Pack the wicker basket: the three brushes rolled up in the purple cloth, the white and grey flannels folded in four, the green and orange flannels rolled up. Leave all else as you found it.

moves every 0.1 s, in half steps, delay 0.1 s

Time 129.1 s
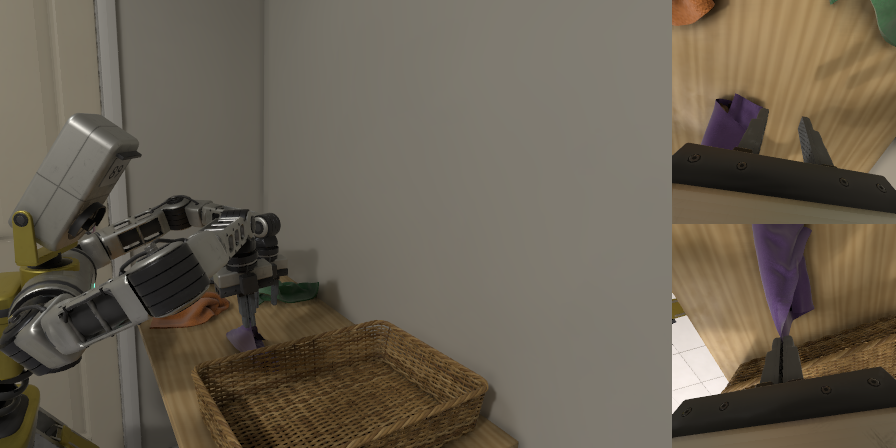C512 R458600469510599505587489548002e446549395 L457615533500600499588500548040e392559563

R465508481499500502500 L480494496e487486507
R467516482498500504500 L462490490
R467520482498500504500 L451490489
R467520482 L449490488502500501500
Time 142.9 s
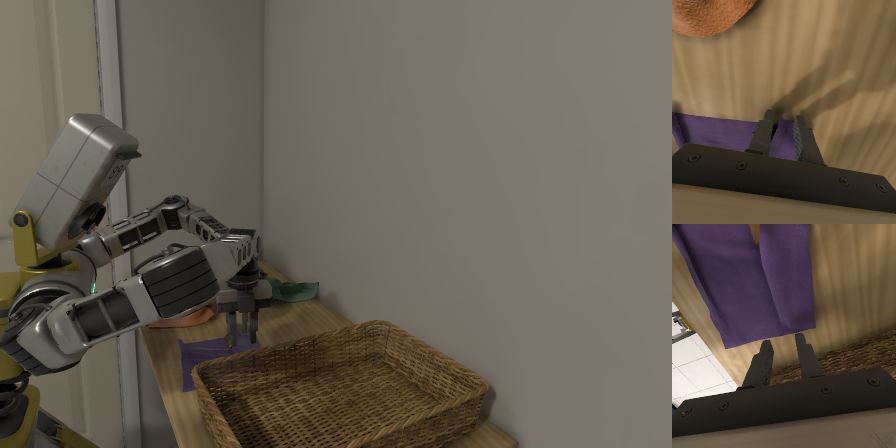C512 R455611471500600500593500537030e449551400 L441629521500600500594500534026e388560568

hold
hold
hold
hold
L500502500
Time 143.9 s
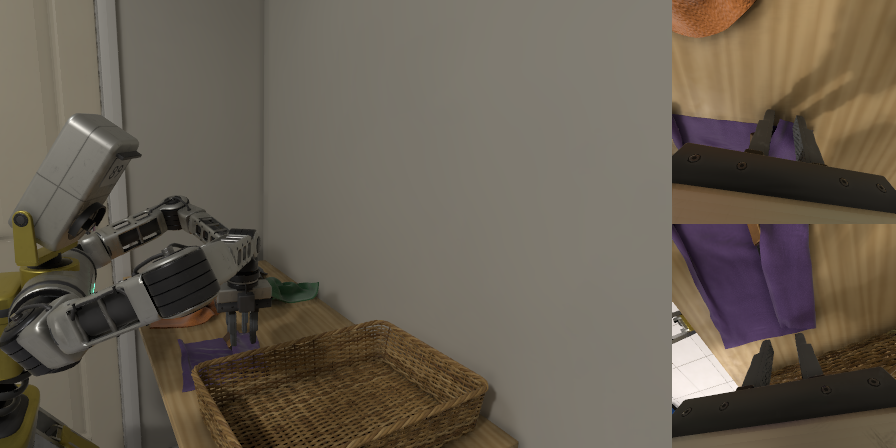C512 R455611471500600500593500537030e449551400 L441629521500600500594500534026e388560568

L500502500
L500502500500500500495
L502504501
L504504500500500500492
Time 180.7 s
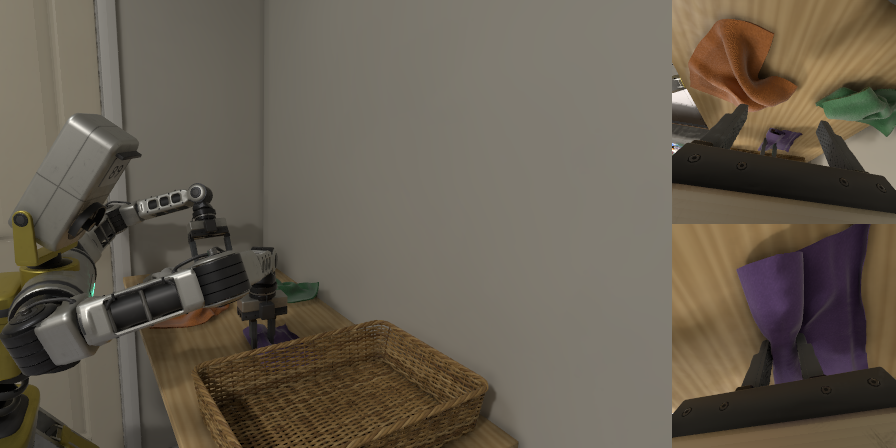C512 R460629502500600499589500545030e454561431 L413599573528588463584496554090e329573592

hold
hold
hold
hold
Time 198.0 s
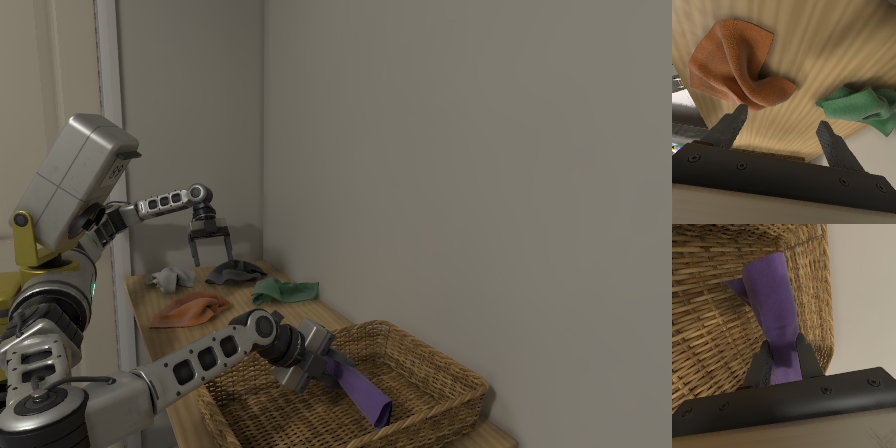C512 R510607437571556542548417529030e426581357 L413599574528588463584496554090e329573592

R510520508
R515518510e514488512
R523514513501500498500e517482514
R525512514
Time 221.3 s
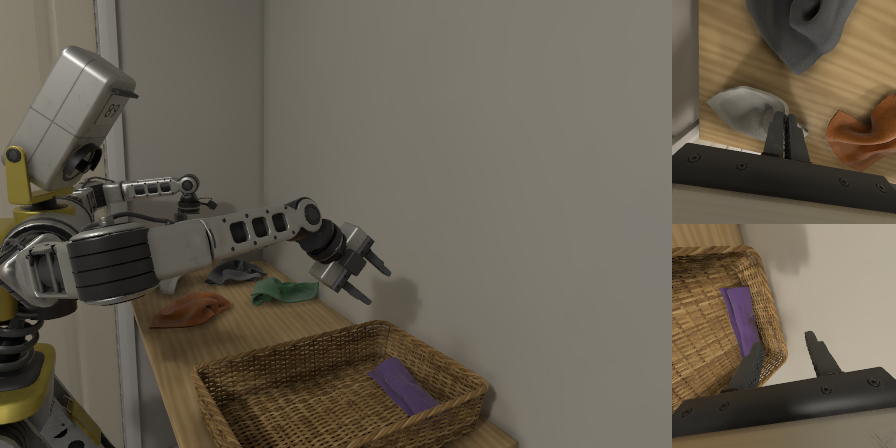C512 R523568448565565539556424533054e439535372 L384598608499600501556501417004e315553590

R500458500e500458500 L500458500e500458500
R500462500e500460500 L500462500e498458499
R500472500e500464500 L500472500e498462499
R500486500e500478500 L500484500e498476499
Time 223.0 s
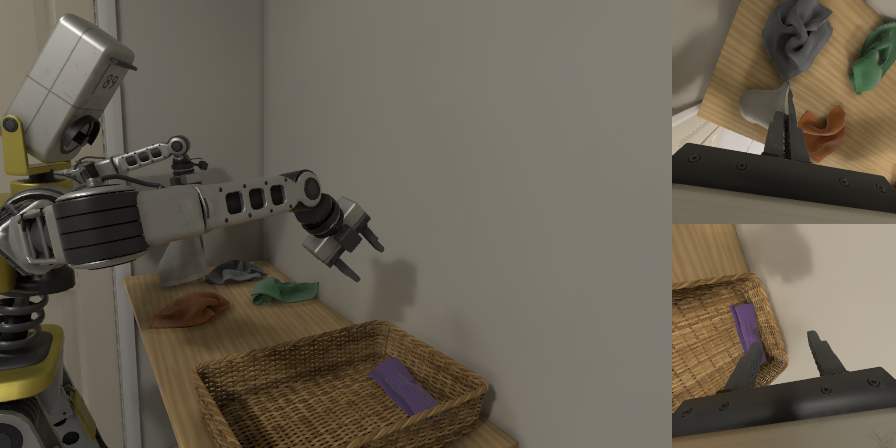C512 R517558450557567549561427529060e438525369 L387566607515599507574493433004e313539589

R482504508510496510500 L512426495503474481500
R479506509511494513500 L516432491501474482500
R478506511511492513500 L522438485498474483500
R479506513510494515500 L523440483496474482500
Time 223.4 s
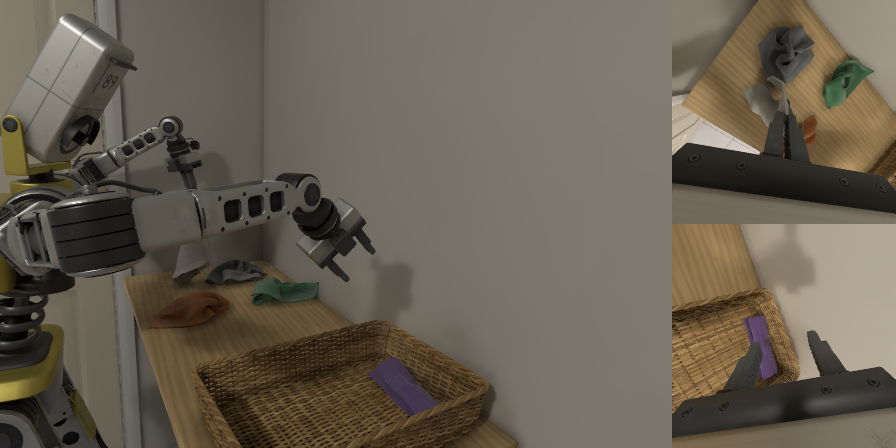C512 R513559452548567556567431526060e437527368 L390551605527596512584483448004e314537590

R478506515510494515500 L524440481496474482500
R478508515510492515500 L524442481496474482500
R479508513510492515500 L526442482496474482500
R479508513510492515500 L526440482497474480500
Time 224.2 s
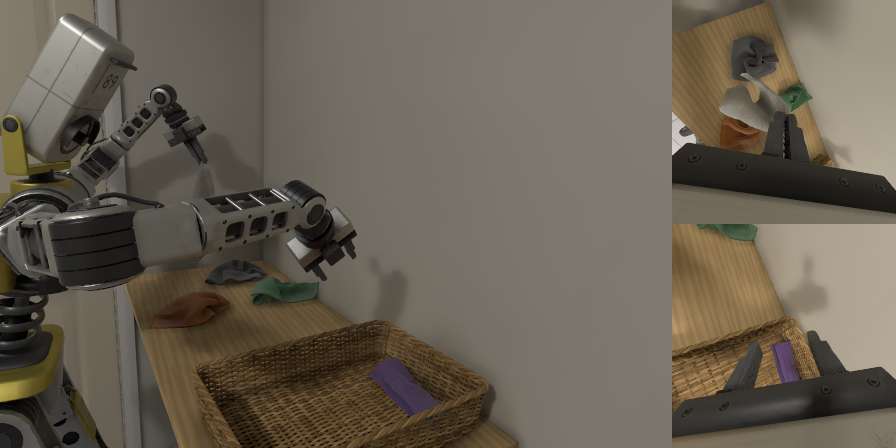C512 R503562458527565571578442523060e438530368 L401525597546586522589457484004e324529591

R473514515509492516500 L545484452493480487500
R472518517508490518500 L550494443491482488500e530476499
R472520517508490518500 L549494440491484488500
R471520516508490518500 L548492442492484486500
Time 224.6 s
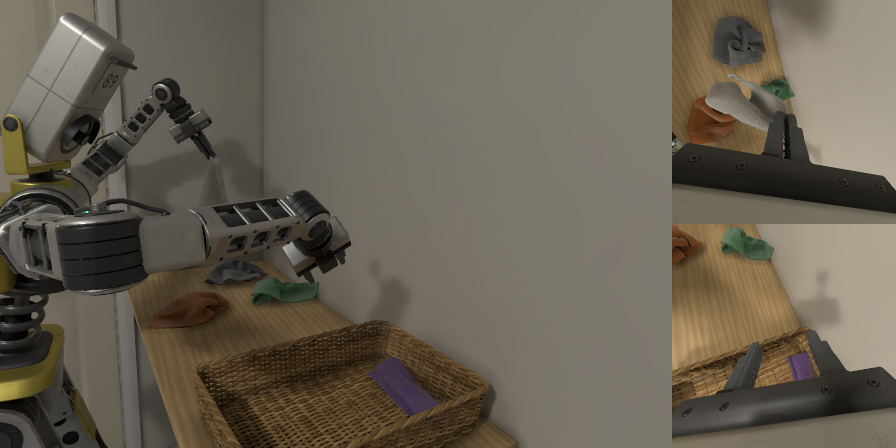C512 R497565461513563577584452525060e438532368 L410521586551582525585448500004e331524591

R471518516508492518500 L550494443492482486500
R472518517509492516500 L550494443491482488500
R472518517507490516500 L548492442491484488500
R471518516506490517500 L547492444491484488500e544472486
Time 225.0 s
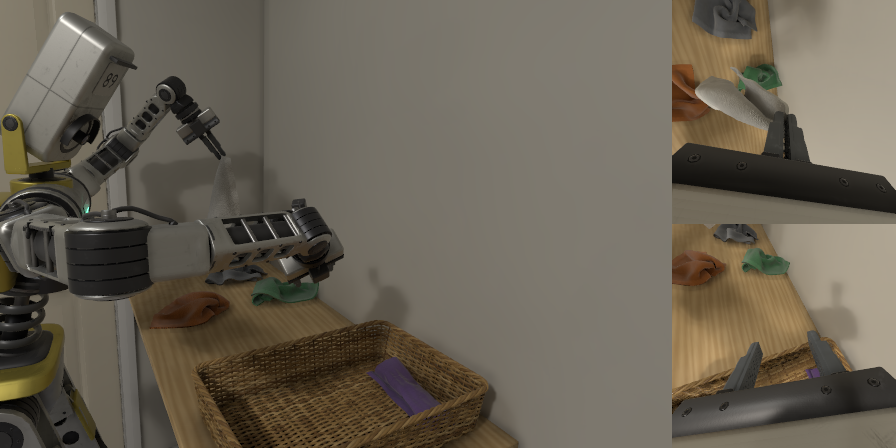C512 R491570465500559581588461528060e440534369 L421520574555579527579441514004e340519590

R471518516508490518500 L547494444492484489500e546470482
R472520519507490520500 L543502439492486493500e550472480
R470522522504488523500 L536510435494488499500
R469524524501488523500e520504525 L534514434493490501500
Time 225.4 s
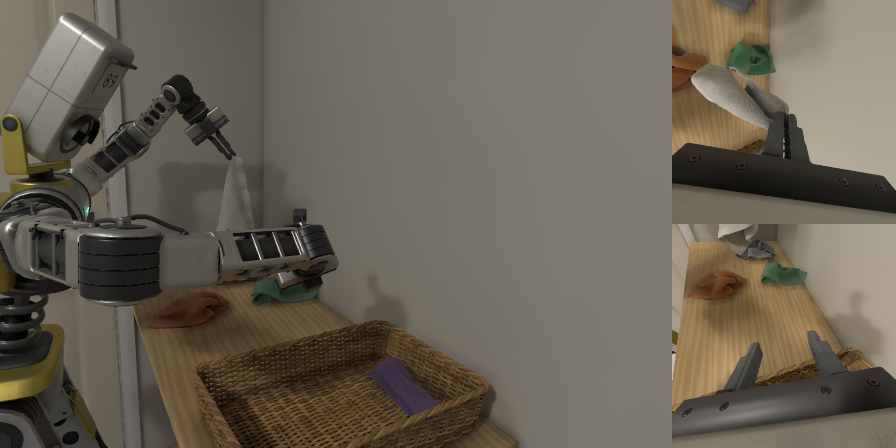C512 R484574469485554583590473533060e442536371 L431519560557577528573437525004e350513586

R470524522501488523500e521500528 L532514433492492502500
R470522522503488524500e520504527 L532514433492492502500
R470522522503488524500e522512530 L531514435492490502500
R470524522503486524500e520520529 L531514435494492503500
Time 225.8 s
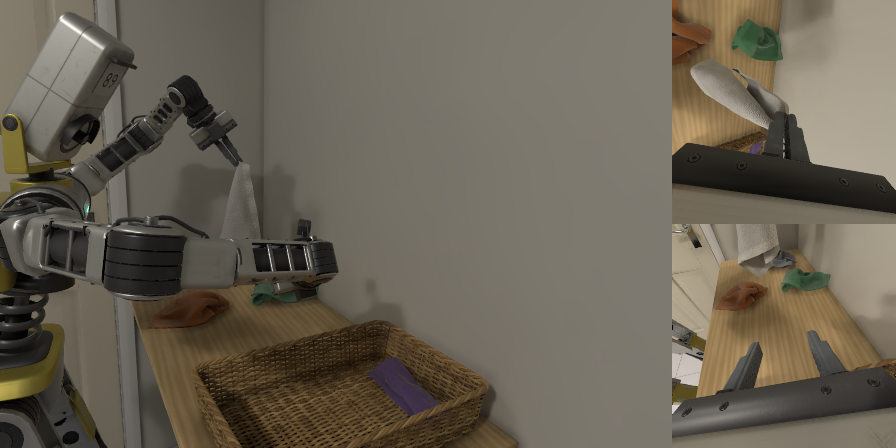C512 R478579474468548582590489542060e446537377 L438522546553580528572440534004e362508580

R472522521502488522500e519520528 L529512439494492503500
R483514514501494514500e511510517 L519508461
hold
L500500500498500499500
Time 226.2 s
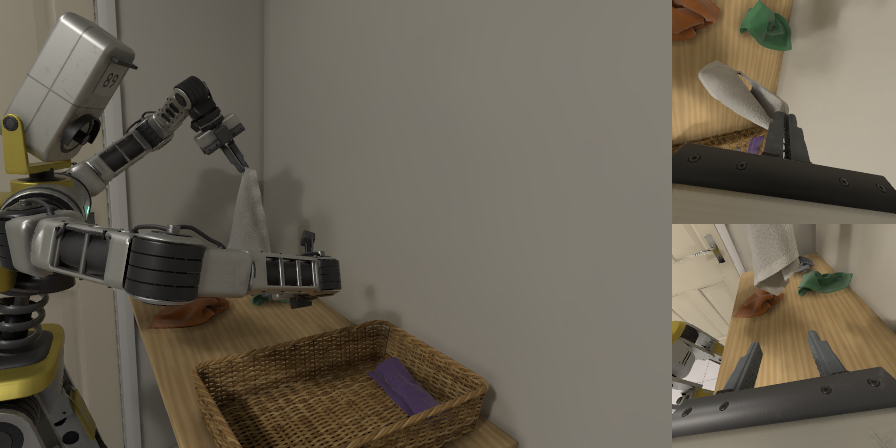C512 R473583477457542580588500547060e450540382 L444525535550582528572442539004e372504573

L499500502
R500500500
hold
hold
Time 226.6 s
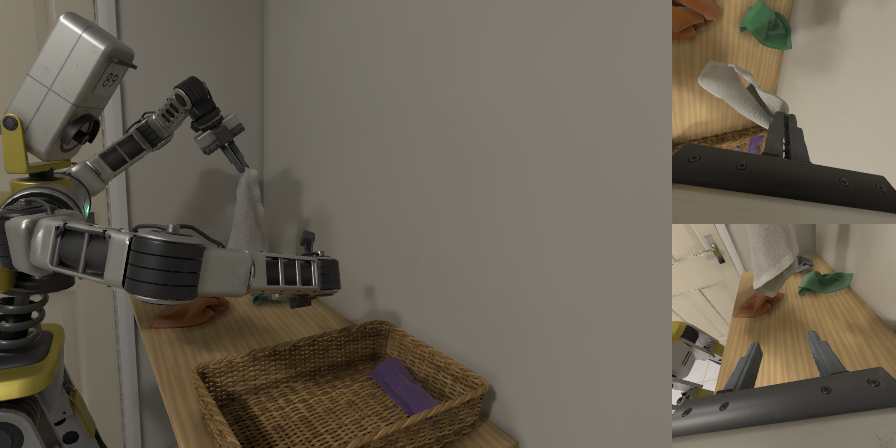C512 R473583478457542580588500547060e450540382 L443525536551582527572442539004e372505573

hold
hold
hold
hold
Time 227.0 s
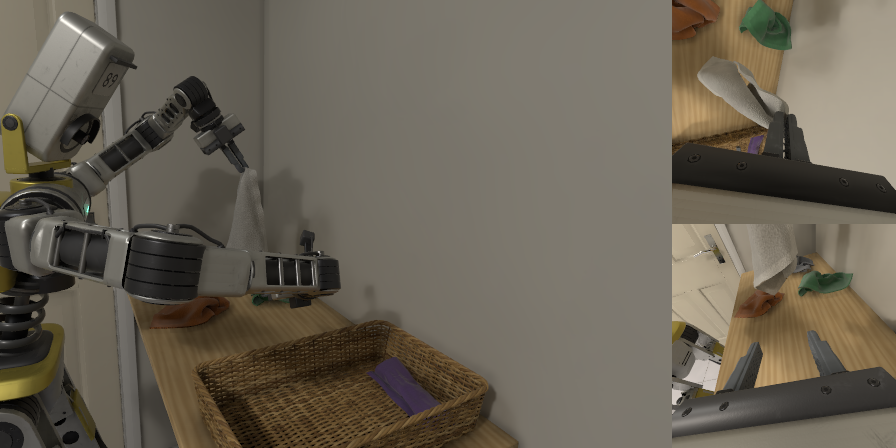C512 R473583478457542580588500547060e450540382 L443525536551582527572442539004e372505573

hold
hold
hold
hold
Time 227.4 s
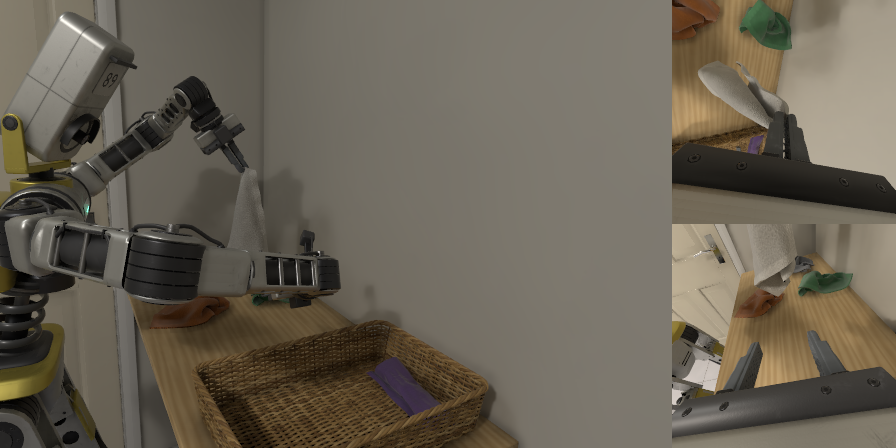C512 R473582478457542580588500547060e450540382 L443525536551582527572442539004e372505573

hold
hold
hold
hold
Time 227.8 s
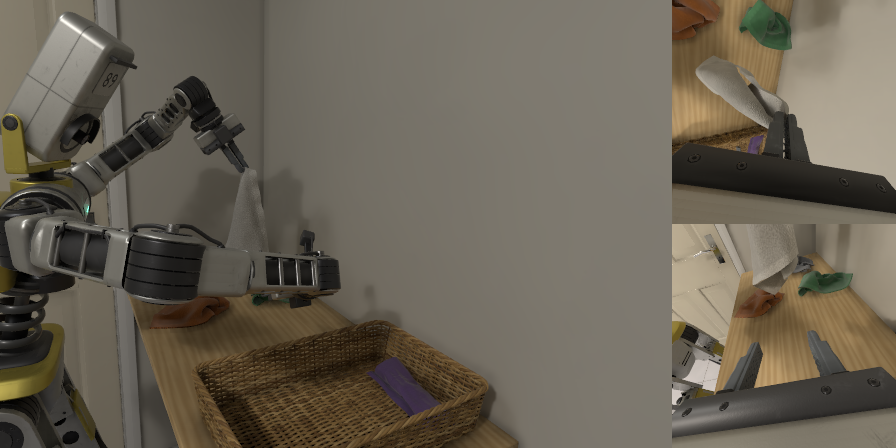C512 R473582478457542580588500547060e450540382 L443525536551582527572442539004e372505573

hold
hold
hold
hold
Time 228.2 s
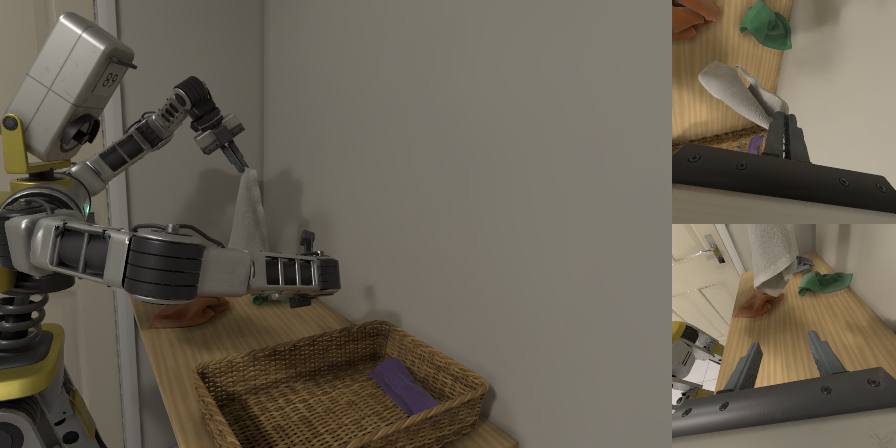C512 R473582478457542580588500547060e450540382 L443525536551582527572442539004e372505573

hold
hold
hold
hold
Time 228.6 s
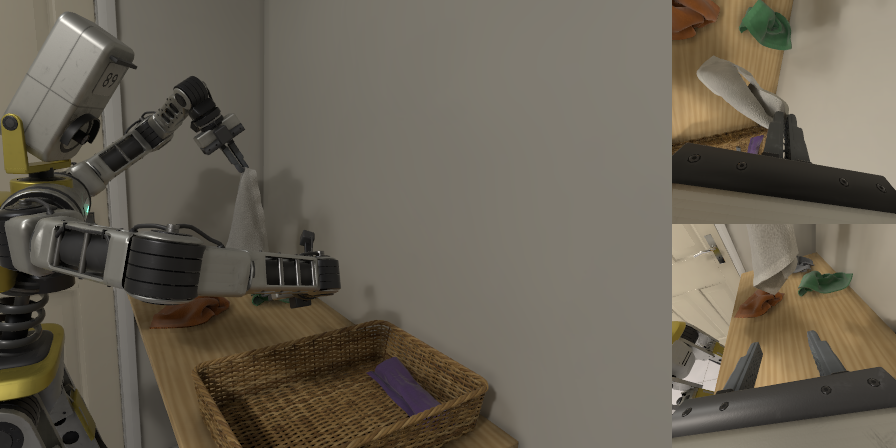C512 R473582478457542580588500547060e450540382 L443525536551582527572442539004e372505573

hold
hold
hold
hold
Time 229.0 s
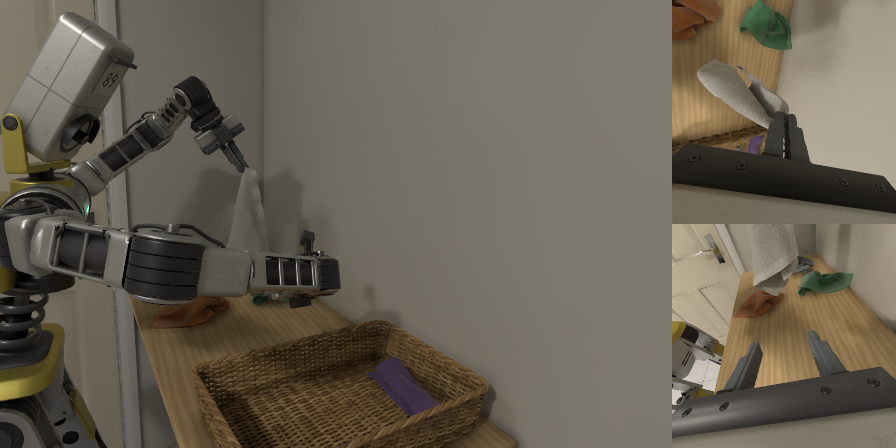C512 R473582478457542580588500547060e450540382 L443525536551582527572442539004e372505573

hold
hold
hold
hold
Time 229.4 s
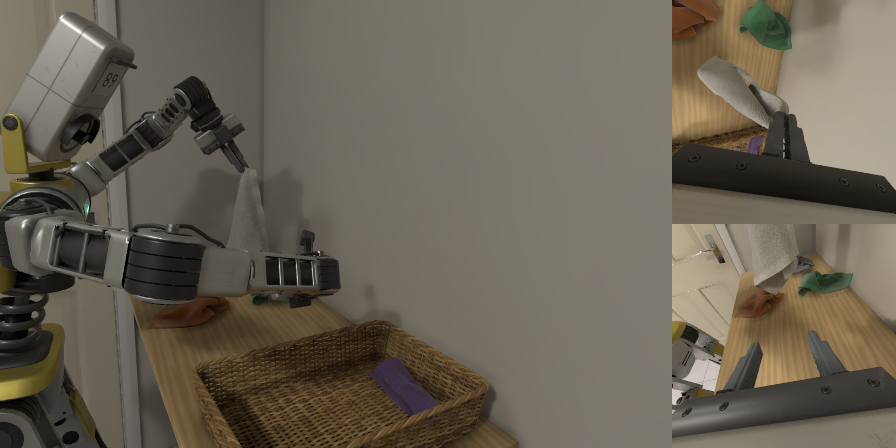C512 R473582478457542580588500547060e450540382 L443525536551582527572442539004e372505573

hold
hold
hold
hold
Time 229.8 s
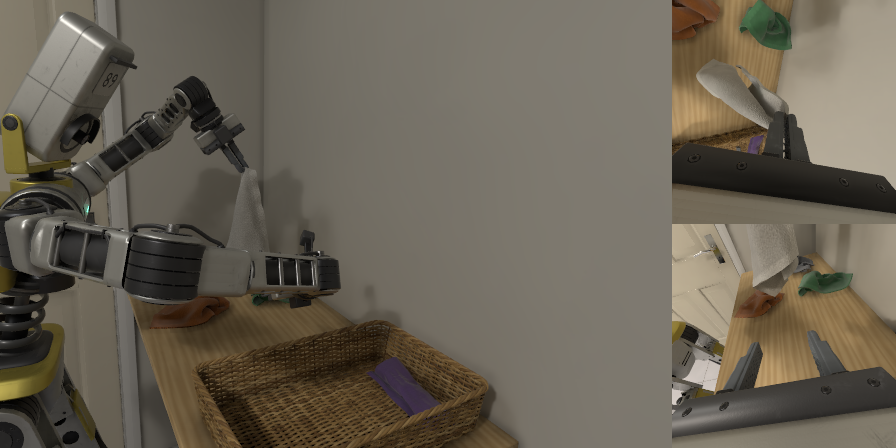C512 R473582478457542580588500547060e450540382 L443525536551582527572442539004e372505573

hold
hold
hold
hold
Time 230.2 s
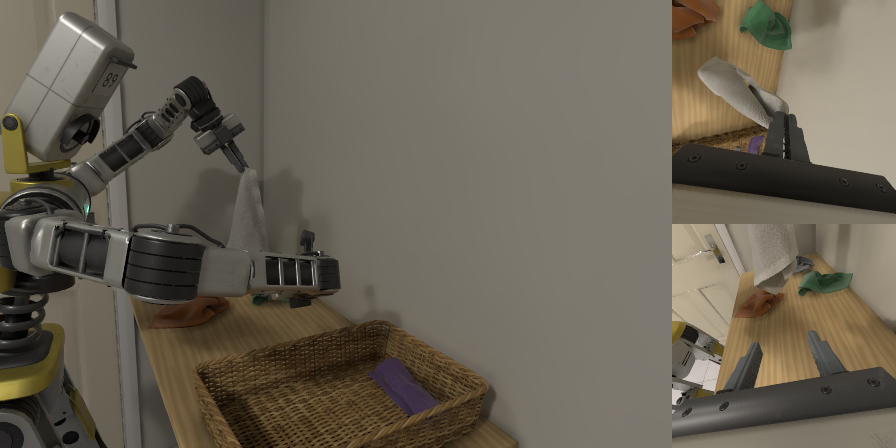C512 R473582478457542580588500547060e450540382 L443525536551582527572442539004e372505573

hold
hold
hold
hold
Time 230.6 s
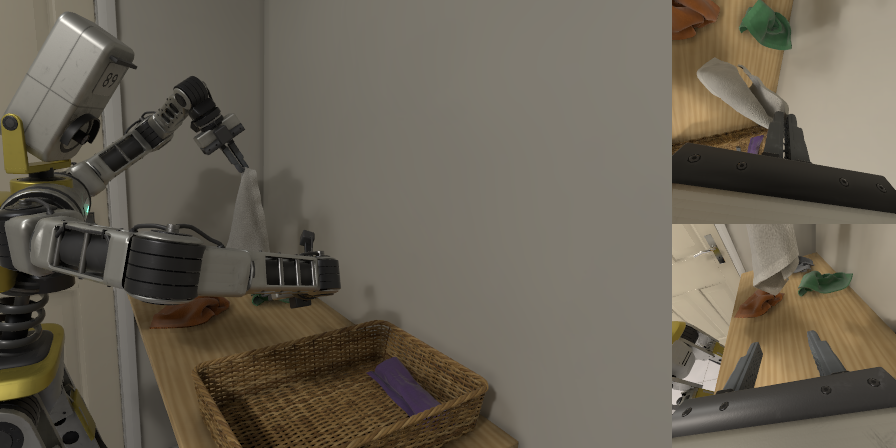C512 R473582478457542580588500547060e450540382 L443525536551582527572442539004e372505573

hold
hold
hold
hold
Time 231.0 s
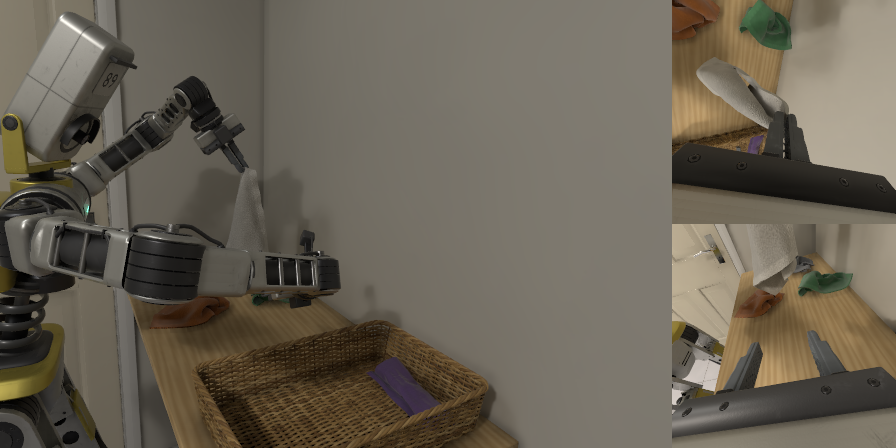C512 R473582478457542580588500547060e450540382 L443525536551582527572442539004e372505573

hold
hold
hold
hold
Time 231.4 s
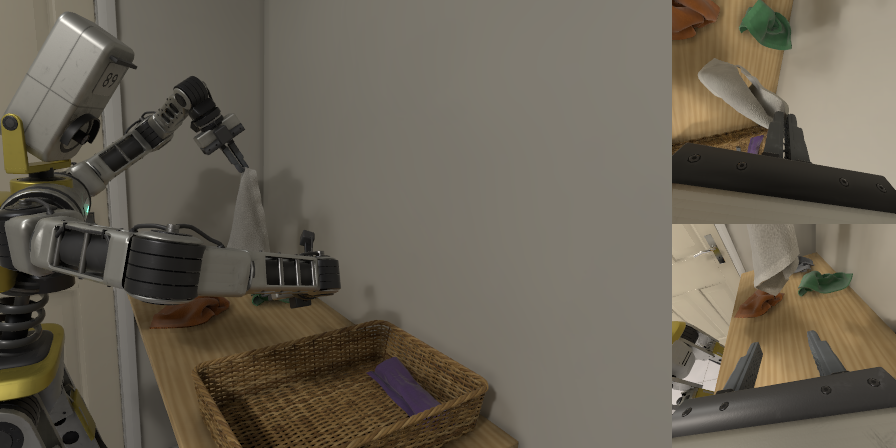C512 R473582478457542580588500547060e450540382 L443525536551582527572442539004e372505573

hold
L500502500501512503500
L501504498503526506500
L500506500505532507500
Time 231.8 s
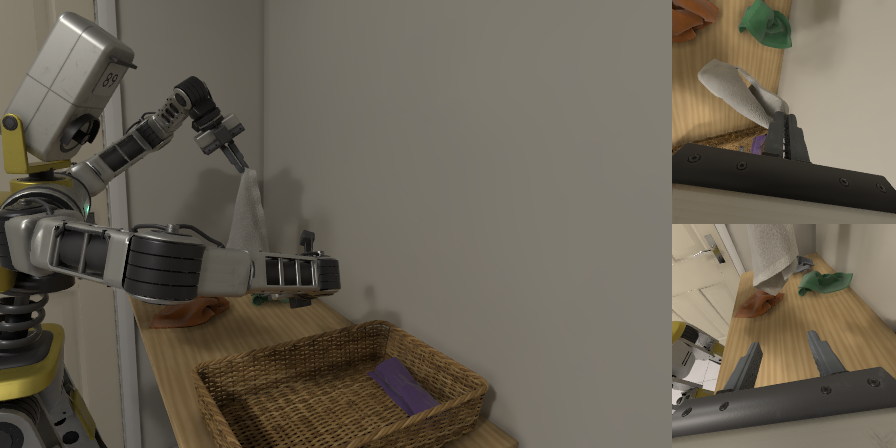C512 R473582477457542580588500547060e450540382 L443525536551582525575443534004e372505573

L500506500505534507500
L501506498505534507500
L501506498505532507500
L501506498506532506500
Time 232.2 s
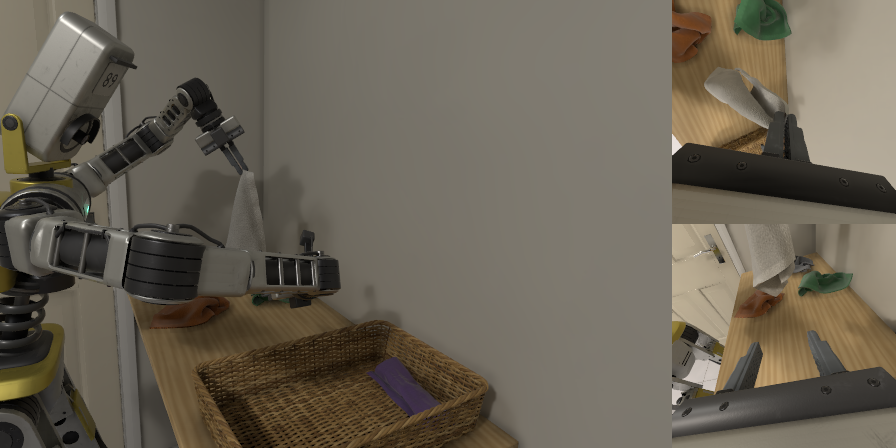C512 R473582478457542580588500547060e450540382 L444526535552584515584447512004e371508576

L503506499506532506500
L501506498507534508500
L501506498507534508500
L500506500506532506500
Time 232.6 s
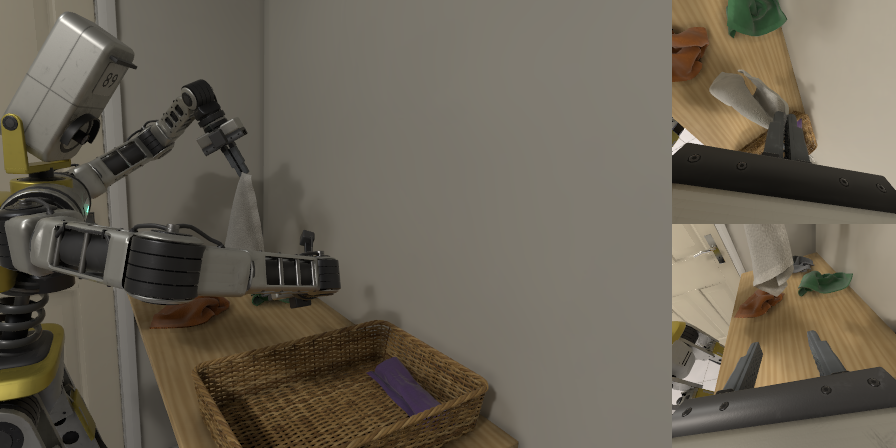C512 R473582478457542580588500547060e450540382 L444528535550587506587451488004e371511578

L500506500506532506500
L501506498505532507500e499504502
L501506498505532507500
L501504498506532506500
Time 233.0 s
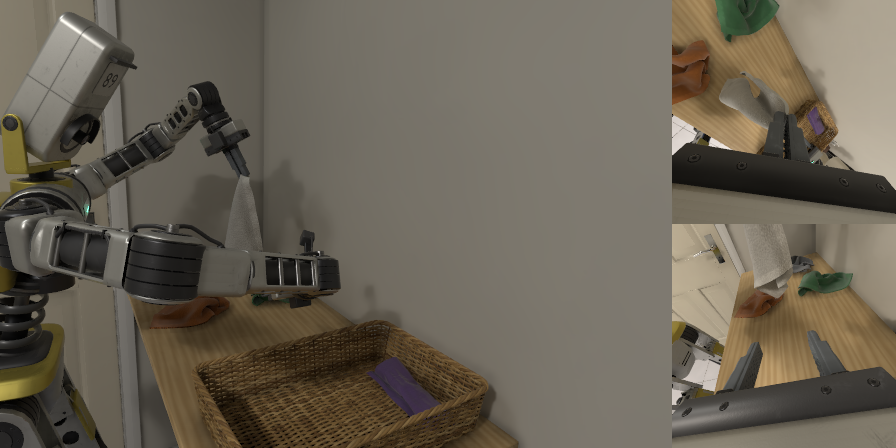C512 R473583478457542580588500547060e450540382 L444529535546589498583457465004e371513579

L501506498506534506500
L501506498507534504500
L501504498508532502500
L501504498507532499500
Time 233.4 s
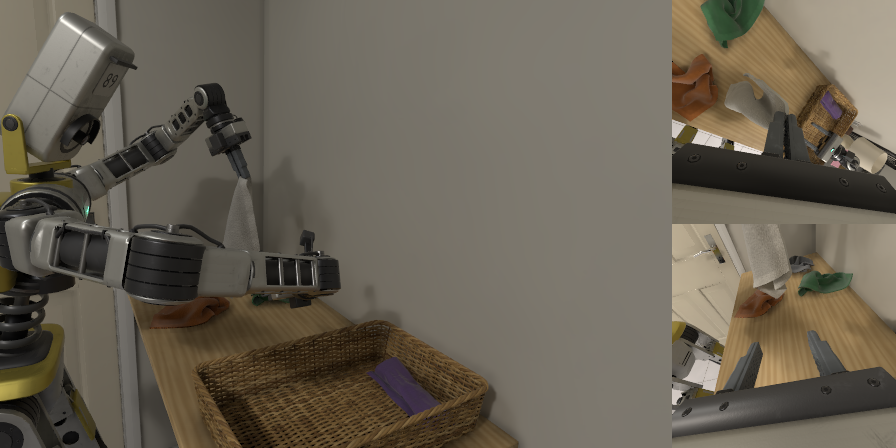C512 R473583478457542580588500547060e450540382 L444530535541591492573462444004e372515579

L501504498507534499500
L500504500507534499500
L500504500507534499500
L500504500507532499500
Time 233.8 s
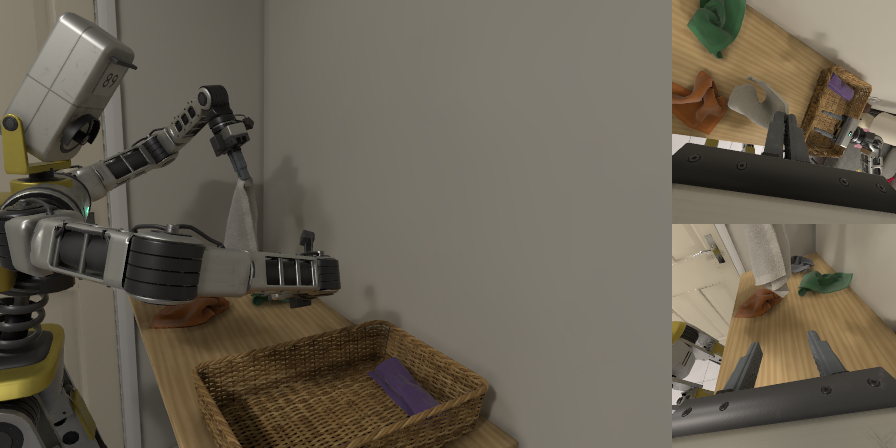C512 R473582478457542580588500547060e450540382 L444531534539591487556465425004e373517579

L501504498509532500500e504500497
L501504498509534500500
L501504498507534499500
L501504498507534499500
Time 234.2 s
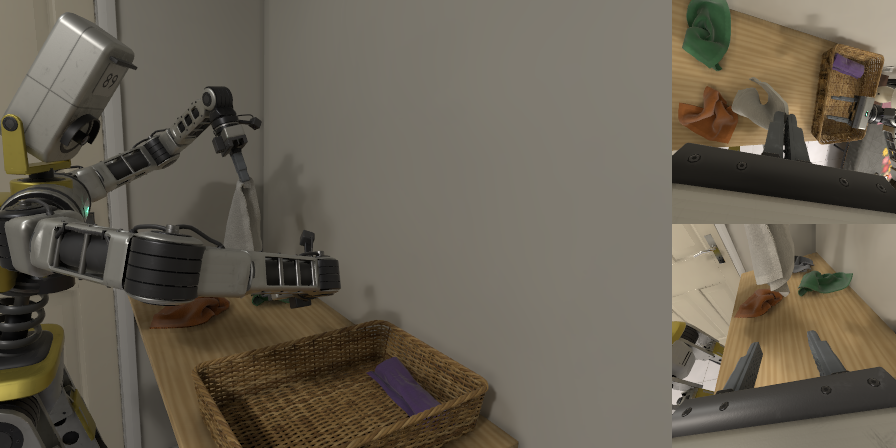C512 R473583477457542580588500547060e450541382 L444532534535592483536470412004e374518579

L501504498507534499500
L501504498507532499500
L501504498507532499500
L499504497507534499500
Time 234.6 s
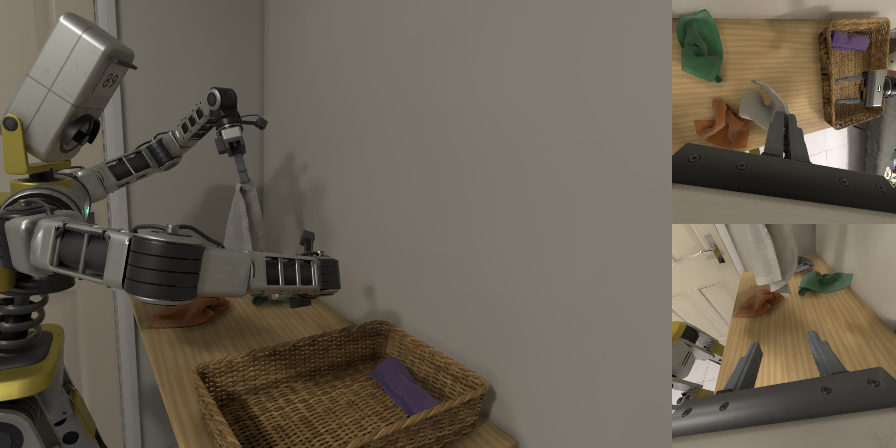C512 R473582478457542580588500547060e450541382 L445533534531593480513475404004e376520578

L500504500507532499500
L500504500504520500500
hold
hold
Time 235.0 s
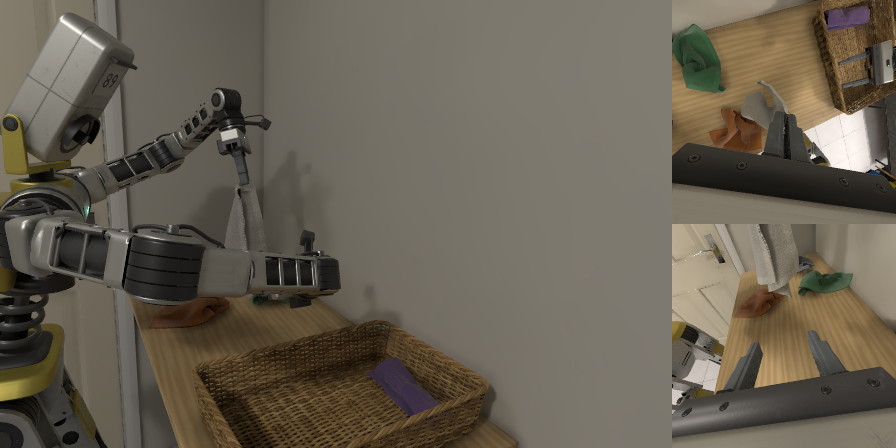C512 R473582478457542580588500547060e450541382 L445534534527594478495479402004e378521578

hold
hold
hold
hold
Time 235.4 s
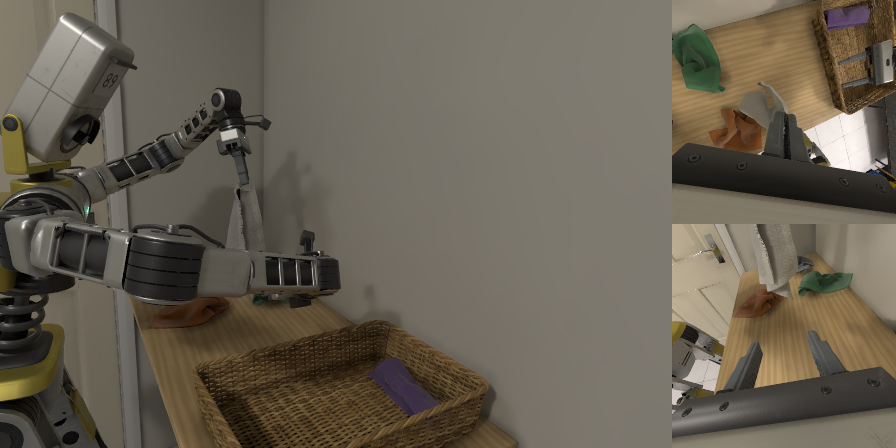C512 R473582478457542580588500547060e450541382 L445534534527594478495479402004e378521578

hold
hold
hold
hold
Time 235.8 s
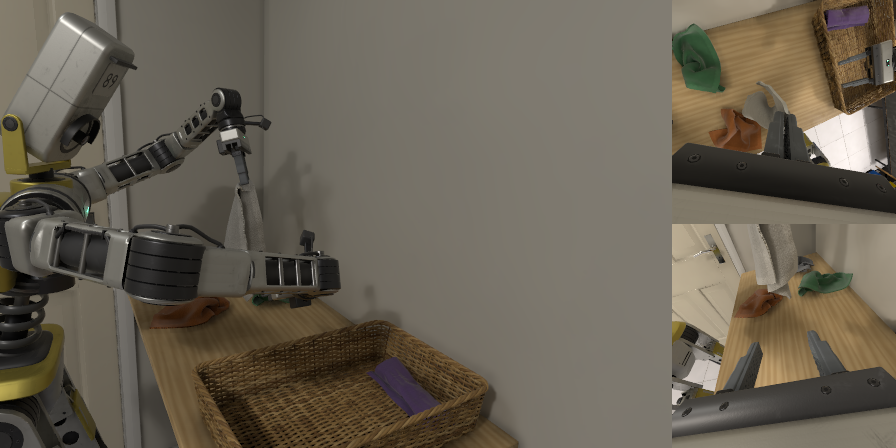C512 R473582478457542580588500547060e450541382 L445534534527594478495479402004e378521578

hold
hold
hold
hold
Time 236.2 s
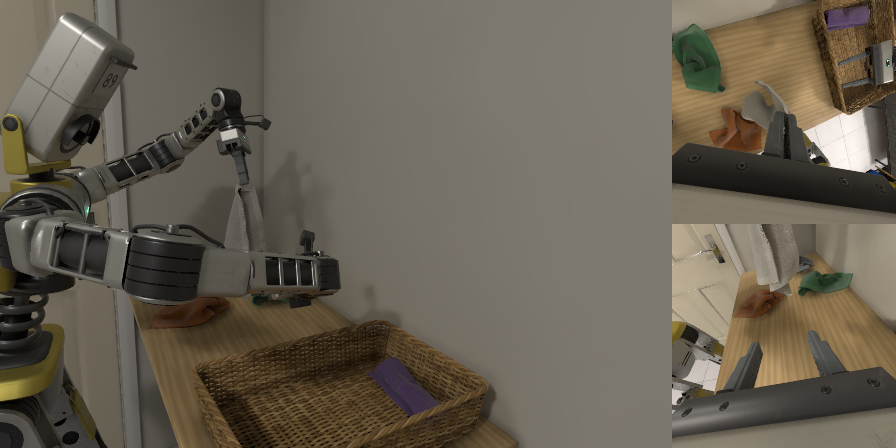C512 R473582478457542580588500547060e450541382 L445534534527594478495479402004e378521578

hold
hold
hold
hold
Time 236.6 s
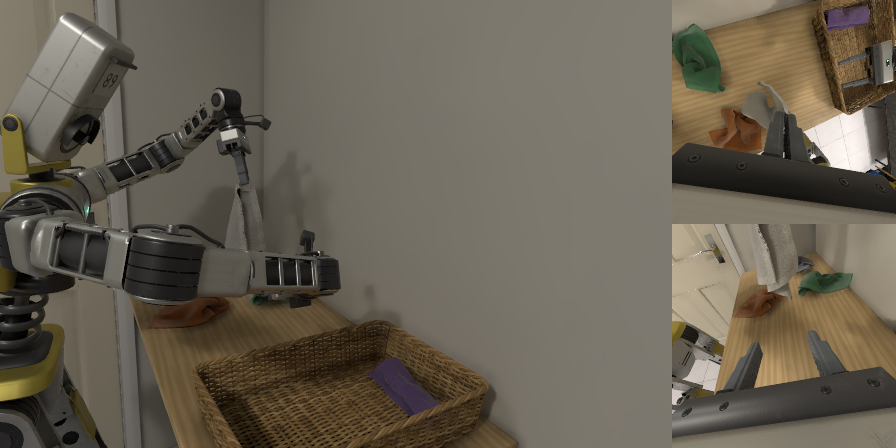C512 R473582478457542580588500547060e450541382 L445534534527594478495479402004e378521578

hold
hold
hold
hold
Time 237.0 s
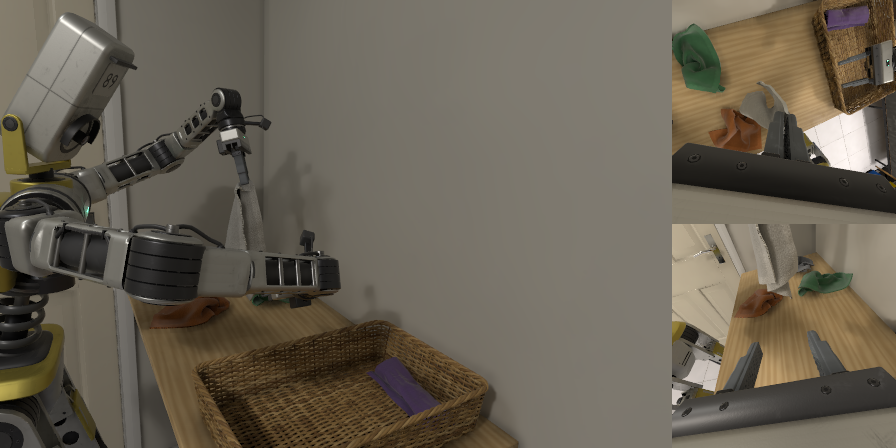C512 R473582478457542580588500547060e450541382 L445534534527594478495479402004e378521578

hold
hold
hold
hold
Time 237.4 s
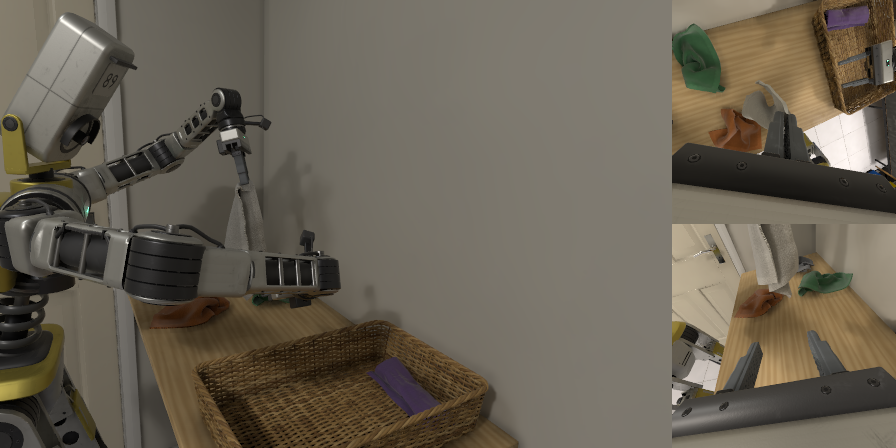C512 R473582478457542580588500547060e450541382 L445534534527594478495479402004e378521578

hold
hold
hold
hold
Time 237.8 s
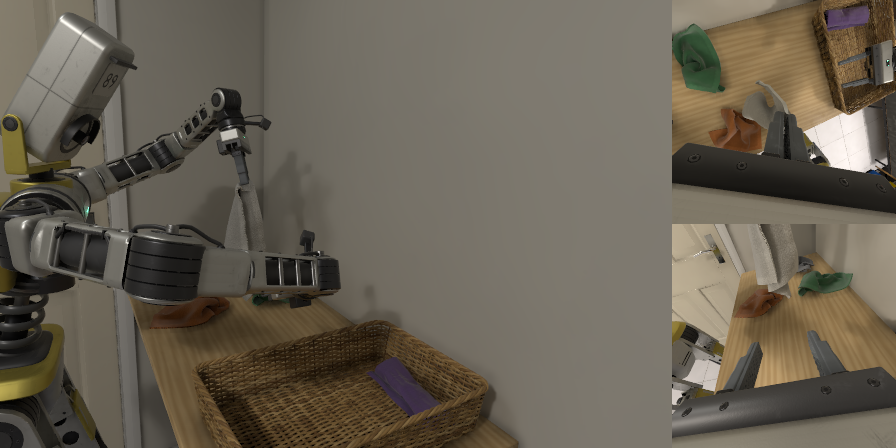C512 R473582478457542580588500547060e450541382 L445534534527594478495479402004e378521578

hold
hold
hold
hold
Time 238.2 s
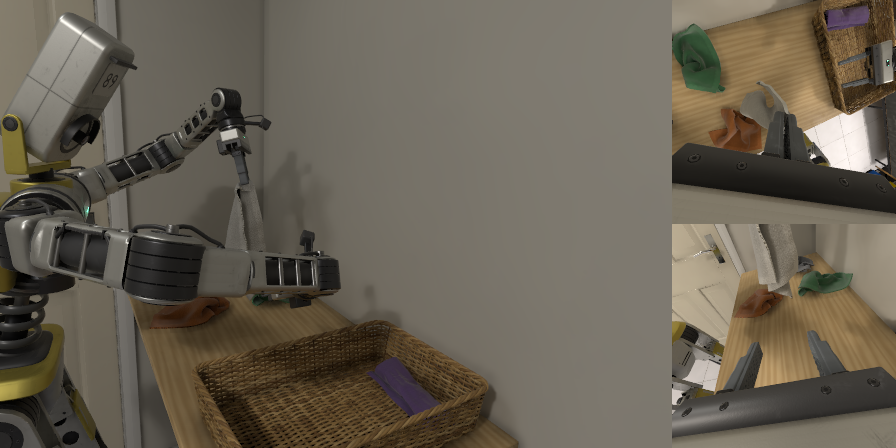C512 R473582478457542580588500547060e450541382 L445534534527594478495479402004e378521578

hold
hold
hold
hold
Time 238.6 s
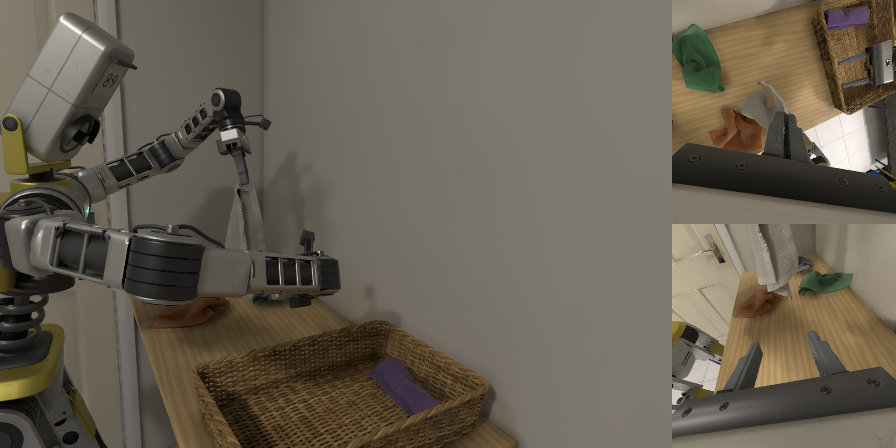C512 R473582478457542580588500547060e450541382 L445534534527594478495479402004e378521578

hold
hold
hold
hold
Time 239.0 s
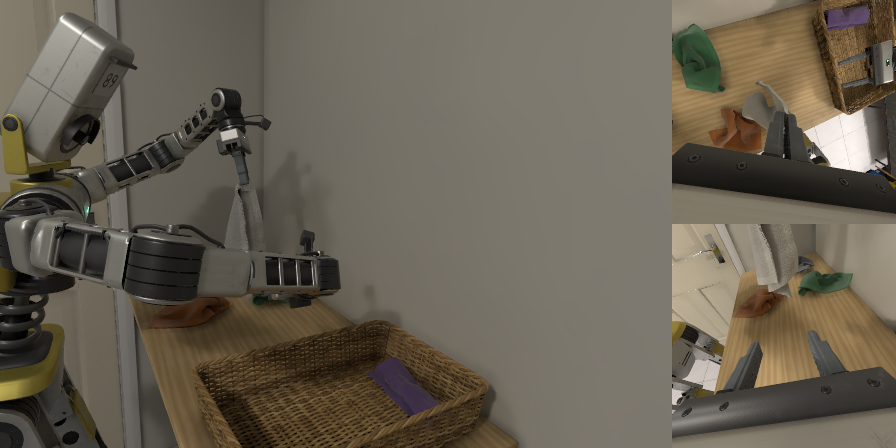C512 R473582478457542580588500547060e450541382 L445534534527594478495479402004e378521578

hold
hold
hold
hold
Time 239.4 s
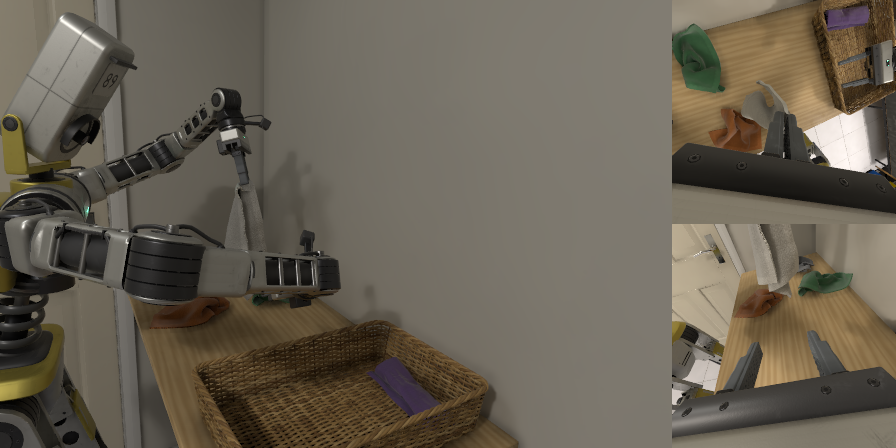C512 R473582478457542580588500547060e450541382 L445534534527594478495479402004e378521578

hold
hold
hold
hold
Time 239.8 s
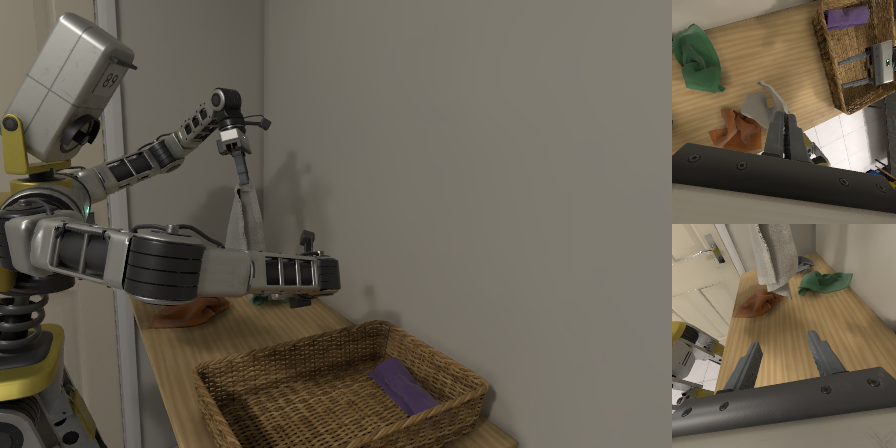C512 R473582478457542580588500547060e450541382 L445534534527594478495479402004e378521578

hold
R482500520502486501481 L492498493501504498500e495492502
R463500539503474504500 L484498487502508496500
R456500547503470504500 L481500485502510496500
R457500545504472505500 L483502486502508496500
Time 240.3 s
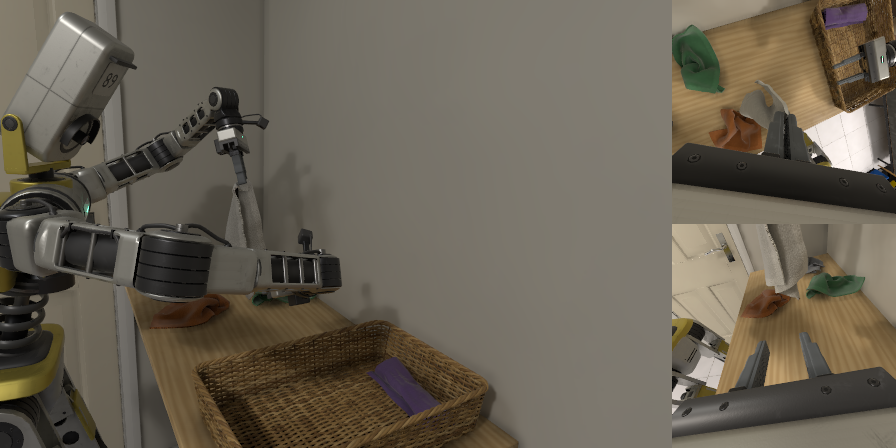C512 R469582482449541575583501556041e452541387 L443533532528594478492480402004e377520578

R459500546504472505500 L483500486502508496500
R456500547504470505500 L481500485502510496500
R456498547503470504500 L481500485501510498500
R457500545503470504500e512504569 L482500483501508498500
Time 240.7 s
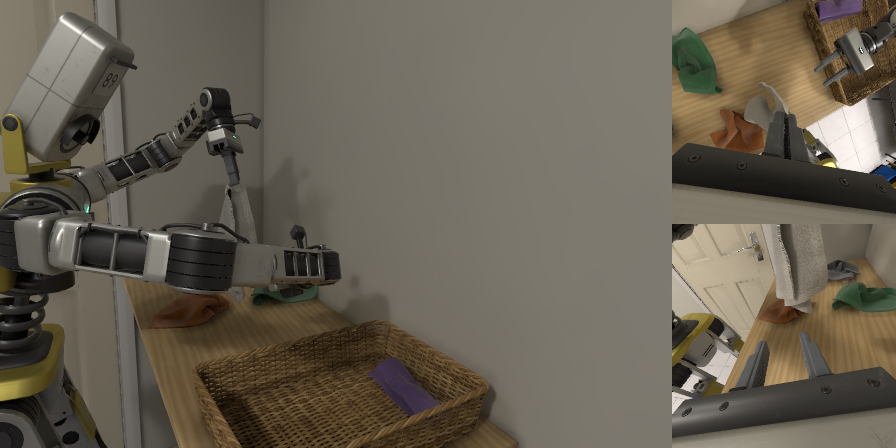C512 R460582492432537563569501573041e457544400 L439534529529593478485481403004e375521579

R459500546504472505500e511506575 L482500483504508497500
R459500546504472505500e508512577 L483500486504510497500
R457500545504470505500e502514579 L483498486502510496500
R461498542504472502500e496508573 L483498486502508496500
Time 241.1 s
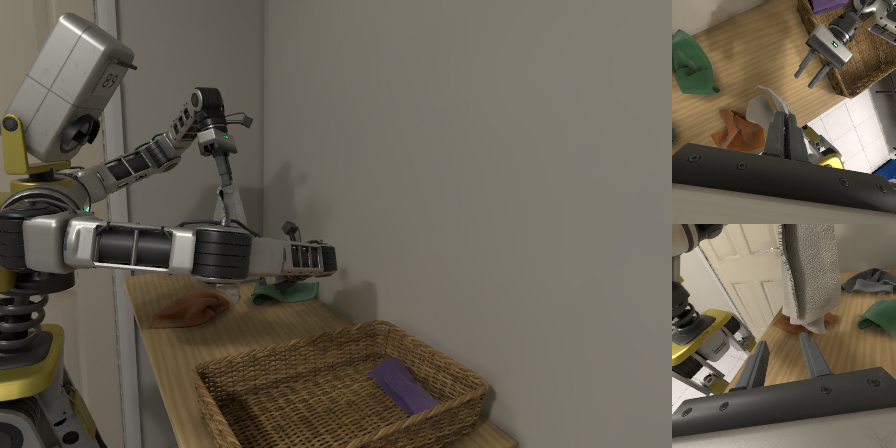C512 R450582501418533547551501586041e459545416 L435534525529593478479483404004e375521580

R474500527502484501500 L489500491501506498500
hold
hold
hold
